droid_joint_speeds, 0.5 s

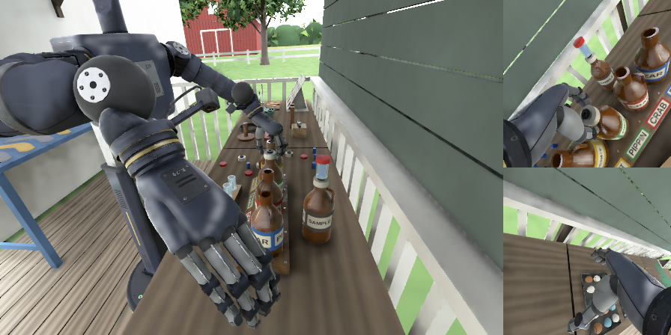R joints 91 65 -90 85 66 -63 44, 631 -441 347, 0 0 -100, 95 -30 0, 96, tips 15 -26 115, 21 120 115, 4 120 116, -13 121 113, -28 116 93. L joints 45 35 -58 119 27 -88 57, 504 98 233, 0 -1 -100, -99 13 0, 49, tips 15 -15 125, 24 -78 125, 6 -79 126, -9 -40 66, -21 -39 59. Torso joints 782. Base. Camera 753 -597 583, -37 80 -48, 92 39 -6

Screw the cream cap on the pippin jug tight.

[0.00, 0.00, 0.00, 0.00, 0.00, 0.00, 0.00, 0.00, 0.000, 0.000, 0.000, 0.000, 0.000, 0.000, 0.000, 0.000, 0.000, 0.000, 0.000, 0.000, 0.000, 0.000, 0.000, 0.00, -0.02, -0.01, 0.00, -0.04, -0.04, 0.05, 0.50, 0.000, 0.000, 0.000, 0.000, 0.000, 0.000, 0.000, 0.000, 0.000, 0.000, 0.000, 0.000, 0.000, 0.000, 0.000, 0.000, 0.000, 0.000, 0.000]
